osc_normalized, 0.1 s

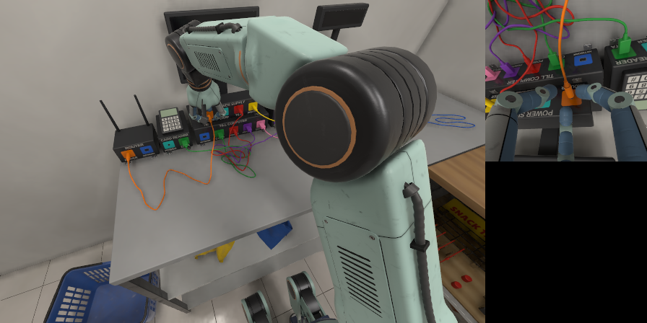R 635 95 141, 41 -14 -90, 66 73 19, 28, tips 0 -22 146, 19 12 146, -19 11 146. Base. Head -21 47. Camera 90 182 490, 64 -24 -73, -35 -94 0

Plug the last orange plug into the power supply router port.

[-0.011, 0.007, -0.006, -0.076, -0.050, 0.153, 0.61, 0.000, 0.000, 0.000, 0.000, 0.000, 0.000, 0.000, 0.000, 0.000, 0.000, 0.000, 0.000, 0.000, 0.000]
